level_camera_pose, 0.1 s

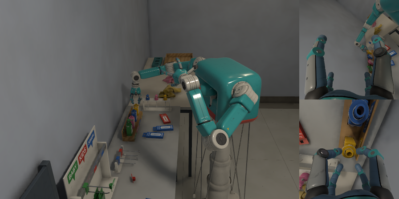R -161 987 2056, -5 100 1, -76 -4 64, 49, tips 0 -31 123, 31 0 123, 0 31 123, -31 0 123. L 109 537 1458, -27 7 96, 94 22 25, 126, tips 0 73 123, 73 0 123, 0 -73 123, -73 0 123. Base. Camera 1956, -2 43 90, 100 5 0
R460747764495600501424496564049t500500500i500500500m500500500r500500500 L527634615473507596594522525126t500500500i500500500m500500500r500500500 B500500500

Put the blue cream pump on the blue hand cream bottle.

R463740769479598507444483581052t500499500i501500500m500501500r499500500
